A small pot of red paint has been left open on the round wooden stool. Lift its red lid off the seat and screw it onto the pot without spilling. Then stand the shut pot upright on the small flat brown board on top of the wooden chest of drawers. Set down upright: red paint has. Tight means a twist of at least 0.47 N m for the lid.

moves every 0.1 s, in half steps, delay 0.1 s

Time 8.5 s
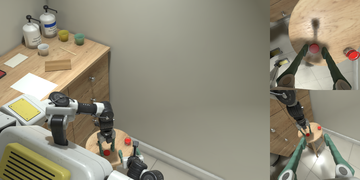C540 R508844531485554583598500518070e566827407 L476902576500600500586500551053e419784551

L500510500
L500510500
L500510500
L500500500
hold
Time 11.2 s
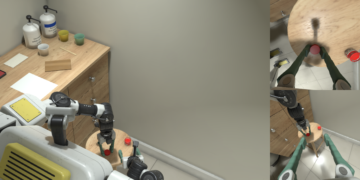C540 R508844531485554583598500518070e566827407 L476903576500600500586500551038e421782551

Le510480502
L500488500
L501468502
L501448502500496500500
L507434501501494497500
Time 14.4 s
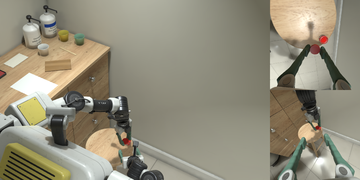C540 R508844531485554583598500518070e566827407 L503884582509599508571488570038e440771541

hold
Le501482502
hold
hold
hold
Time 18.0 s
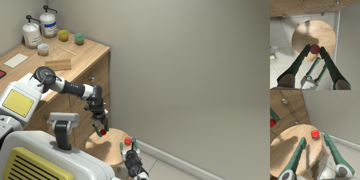C540 R507893586489545588599500513070e537843444 L470875591509599512570485570038e404757565

R499510518500500500488
R496518536
R493520546
R496520543
R497516534
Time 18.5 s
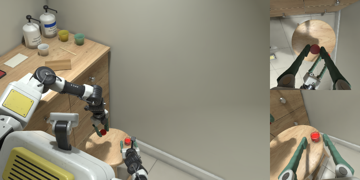C540 R506897593488545588599500513058e531839454 L470875591509599512570485570038e404757565

R497512525
R499506513
hold
hold
R502500499500500500479
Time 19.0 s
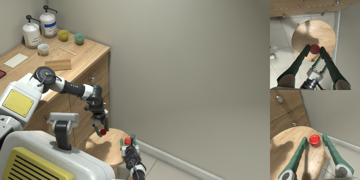C540 R506898598489545588599500513058e528837458 L470875591509599512570485570038e404757565

hold
R500500500
hold
hold
hold
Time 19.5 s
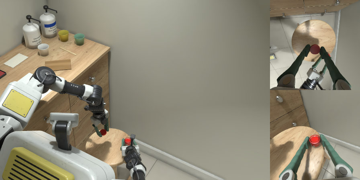C540 R506899598489545588599499513038e528837458 L470875591509599512570485570038e404757565

hold
hold
R500500500500500500492
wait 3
R500500500500500500504
hold
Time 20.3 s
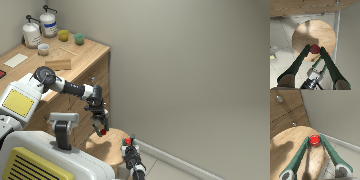C540 R506899598489545588599499513036e528837458 L470875591509599512570485570038e404757565

hold
hold
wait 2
R495488498
R488476492
R472478484
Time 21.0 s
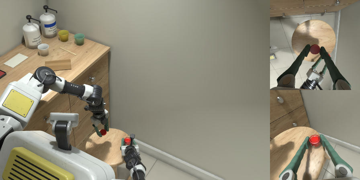C540 R505896597489545588599499513037e529838457 L470875591509599512570485570038e404757565

R455488475
R449496471e484526472
R448500470
R447500472
R447500472
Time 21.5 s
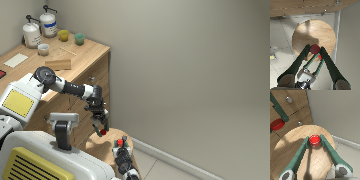C540 R492895590489545588599500513037e526843450 L470875591509599512570485570038e404757565

R449504471
R455506475
R469516483
R484520492
R495516498
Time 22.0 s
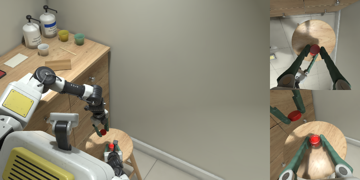C540 R482898584489545588599499513037e522846446 L470875591509599512570485570038e404757565

R500510500
hold
hold
hold
R500502500500500500529
hold
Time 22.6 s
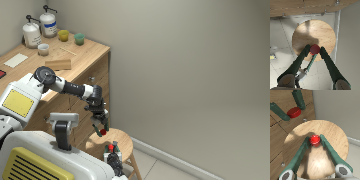C540 R482899584489545588599499513037e521846447 L470875591509599512570485570038e404757565

hold
R500498500
hold
hold
R502494488
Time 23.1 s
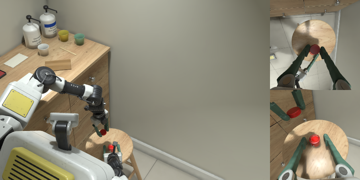C540 R482899584489545588599499513066e521846446 L470875591509599512570485570038e404757565

R505486470
R507474449
R510460435e538520436
R512450426503496501500e547518426 L508504494498500501500
R518438423508492503500 L522512484495500504500
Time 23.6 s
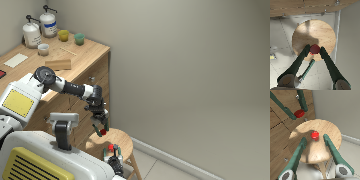C540 R484890570488545588599499514066e530850432 L470876591509599511570486570038e404757565

R520432424512490504500 L534524473492500508500
R519430427512488504500 L543530467489500509500
R515434433512486504500 L541534468487500510500
R515440442512488504500 L532538473489500509500
R513450449510490502500 L523540482493500505500
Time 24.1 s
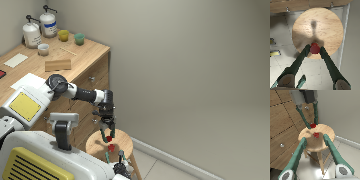C540 R489873551477535591597500524066e547849414 L480884583501600501571499571038e421766558

R510458457507492501500 L511536491
R507470471 L504524498
R504486488503498501500 L500514500
hold
L500502500
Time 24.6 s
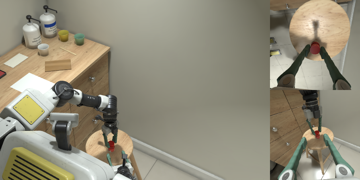C540 R491866544474532591596500528066e553847408 L482890582500600500571500571038e425771557

hold
hold
L503506501
L503512501
L502514499
L500512500
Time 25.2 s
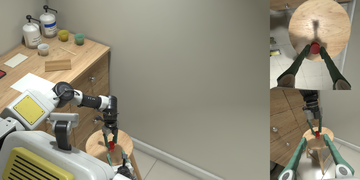C540 R490866544474532591596500528066e553847408 L482891582500600500571500571038e425773556

hold
L501502502
hold
hold
L499502498
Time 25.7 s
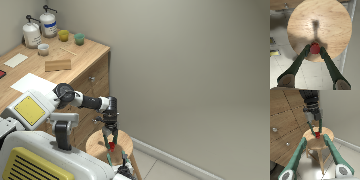C540 R490866544474532591596500528066e553847408 L482893582500600500571500571038e426773556

L500508500
L500512500500504500500
L500512500500528500500
R500502500 L499512498500554500500
L499512498501566502500
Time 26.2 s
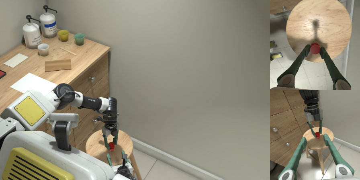C540 R490866544474532591596500528066e553847408 L482893582501600500583499555038e426773555

L499514498501568502500
L499514498501568502500
L499512498499568503500
L499514498499568503500
L498514496501568502500
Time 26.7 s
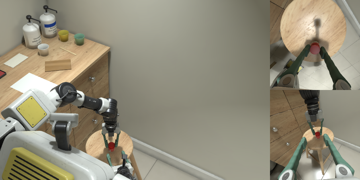C540 R490866544474532591596500528066e553847408 L482893582500600500600500496038e429769554

L498514496500568500500
L498514496500568500500
L498514496501568502500
L498514496501568502500
L498516496501568502500
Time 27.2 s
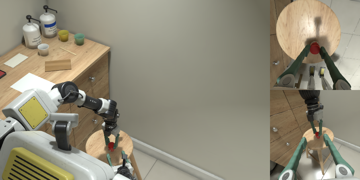C540 R490866544474532591596500528066e553847408 L482893582501600500579500439038e432765553

L497516497501568502500
L497516497501568502500
L497514497499568503500
L497516497499568503500
L497516497500568500500
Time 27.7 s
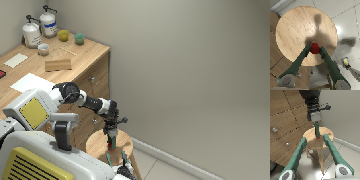C540 R490866544474532591596500528066e553847408 L482894582500600500528500404038e432765552

L497516497500568500500
L497514497501568502500
L498516496501568502500
L497516497500568500500
L497516497500570500500
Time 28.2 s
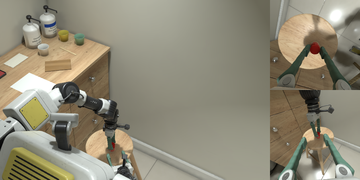C540 R490866544474532591596500528066e553847408 L482894582501600500467500406038e432765552

L497514497501570502500
L498516496501568502500
L497516497500554500500
L497516497500530500500
hold
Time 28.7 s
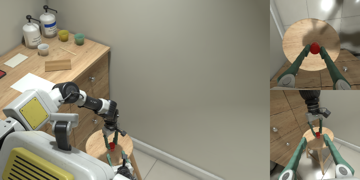C540 R490866544474532591596500528066e553847408 L482894582501600500426501433038e432765552

hold
R501502502500500500496 L497496497e490500506
L497476497500492500500e481490512
L500448500500454500500e474476515
R499498498 L499428498498414501500
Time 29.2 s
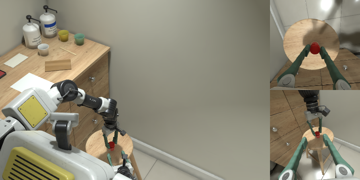C540 R490866544474532591596500528062e553846408 L482888582500600501435501424038e428763555

L497418499498394501500
R500500504502500499500 L496414500500392500500
R492498527509500501500 L495420498500394500500
R485492552515500505500 L497428497497396499500
R482490566520500507500 L497444497497402499500
